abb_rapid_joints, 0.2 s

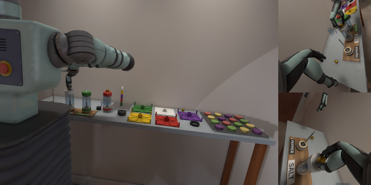R joints 73 43 -74 127 68 -84 87, 377 -1 1006, 1 -1 -100, 76 65 0, 15, tips 13 25 104, 20 53 105, 6 52 105. L joints 82 101 -91 137 88 -38 30, 368 258 1047, 0 0 -100, -76 64 0, 68, tips 13 1 104, 20 -80 106, 5 -80 105. Torso joints 317. Base. Camera -522 -515 1244, 97 9 -24, 11 -99 8
T_ROB_R: MoveAbsJ [73.3,43.1,-74.1,126.8,68.2,-83.8,87.4], vmax, fine, tool0;
T_ROB_R: g_MoveTo 14.7;
T_ROB_R: Set_thumb [13.4,24.9,104.1];
T_ROB_R: Set_index [20.4,52.5,105.3];
T_ROB_R: Set_middle [5.8,51.8,104.6];
T_ROB_L: MoveAbsJ [81.6,101.0,-90.7,136.6,87.8,-38.3,30.1], vmax, fine, tool0;
T_ROB_L: g_MoveTo 68.2;
T_ROB_L: Set_thumb [12.9,1.0,104.4];
T_ROB_L: Set_index [19.6,-80.0,105.6];
T_ROB_L: Set_middle [5.2,-79.6,105.0];
Set_torso [317.4];
Set_base [0.0,0.0,0.0];

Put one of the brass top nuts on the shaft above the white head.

T_ROB_R: MoveAbsJ [73.9,41.7,-74.8,127.2,68.6,-89.7,97.7], vmax, fine, tool0;
T_ROB_R: g_MoveTo 0.6;
T_ROB_R: Set_thumb [15.2,36.9,100.4];
T_ROB_R: Set_index [19.3,45.2,103.6];
T_ROB_R: Set_middle [5.6,47.6,102.9];
T_ROB_L: MoveAbsJ [81.6,101.0,-90.7,136.6,87.8,-38.3,30.0], vmax, fine, tool0;
T_ROB_L: Set_thumb [12.7,1.0,104.3];
T_ROB_L: Set_index [19.6,-79.9,105.6];
T_ROB_L: Set_middle [5.2,-79.8,105.0];
Set_base [0.0,-0.1,0.0];
